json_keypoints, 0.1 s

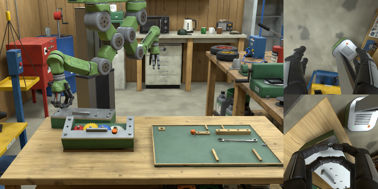R 69 -484 936, 12 0 -99, 1 100 0, 7, tips 19 -12 131, 18 11 130, -18 6 130, -18 -5 130. L 70 469 978, 0 0 -100, 66 -76 0, 126, tips 18 74 147, 18 -74 147, -18 -74 147, -18 74 147. Base. Camera 1211 -1559 1498, -50 81 -31, 85 53 0
{"right": {"points": [54.5, -483.3, 1054.9, 68.9, -497.3, 935.8, 69.1, -470.1, 935.7], "thumb": [18.8, -12.2, 130.7], "index": [18.4, 11.1, 130.5], "middle": [-18.4, 6.0, 129.9], "ring": [-18.4, -5.5, 130.0]}, "left": {"points": [70.2, 468.5, 1097.8, 117.8, 413.3, 977.7, 22.1, 523.7, 977.9], "thumb": [18.4, 74.0, 146.6], "index": [18.4, -74.1, 146.5], "middle": [-18.4, -74.1, 146.5], "ring": [-18.4, 74.1, 146.5]}, "base": [0.0, 0.0, 0.000]}

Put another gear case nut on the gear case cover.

{"right": {"points": [53.1, -485.2, 1052.8, 61.4, -501.6, 933.8, 70.8, -483.9, 933.7], "thumb": [18.7, -3.4, 125.6], "index": [18.4, -2.2, 122.6], "middle": [-18.4, -5.8, 122.7], "ring": [-18.4, 5.5, 123.3]}, "left": {"points": [69.8, 467.9, 1098.0, 117.4, 412.9, 977.8, 21.7, 523.3, 978.2]}, "base": [-0.2, 0.0, 0.000]}
